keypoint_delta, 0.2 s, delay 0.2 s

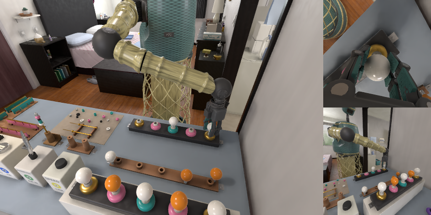R 240 576 576, 1 100 0, 31 -1 -95, 41. Camera 656, 0 61 79, 100 1 0

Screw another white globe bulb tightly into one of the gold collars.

R502500499546500495454502512
